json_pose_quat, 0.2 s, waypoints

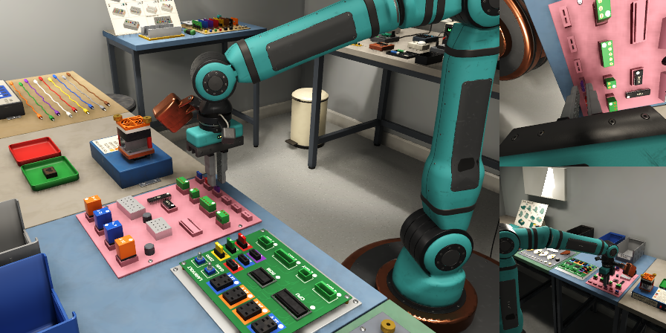R 605 -101 42, 0 0 -100, 97 26 0, 14. Camera 838 751 512, -30 -84 -45, -94 34 0
{"arm": {"position": [0.605, -0.101, 0.042], "rotation": [0.002, 0.608, 0.794, -0.001], "gripper": 0.014}}

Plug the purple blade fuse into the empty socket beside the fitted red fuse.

{"arm": {"position": [0.605, -0.101, 0.039]}}
